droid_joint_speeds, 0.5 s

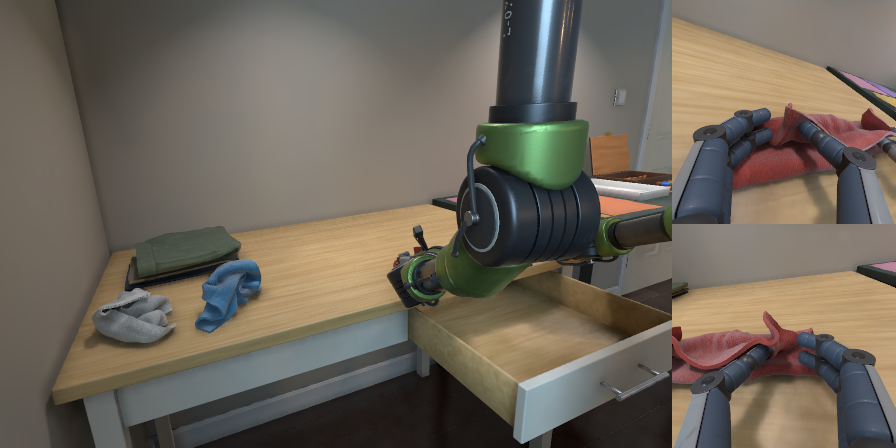R joints 10 -14 78 95 -58 -14, 521 -162 856, 96 14 -24, 13 -99 -3, 31, tips 0 -25 146, 12 23 147, -12 23 147. L joints -12 -7 69 113 -52 -16, 533 27 857, 92 -33 -23, -27 -93 25, 28, tips 0 25 146, 12 -23 147, -12 -19 146. Torso joints 721. Base. Camera -201 533 1184, 90 -36 -26, -38 -92 -5

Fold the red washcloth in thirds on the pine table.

[0.07, -0.14, 0.19, -0.08, -0.04, 0.11, 0.54, 0.000, -0.029, 0.000, 0.000, 0.031, 0.000, 0.000, 0.029, 0.000, -0.02, -0.16, 0.23, -0.07, 0.08, 0.11, 0.48, 0.000, 0.029, 0.000, 0.000, -0.031, 0.000, 0.000, -0.050, -0.004, 0.000, 0.000, 0.000, 0.000]
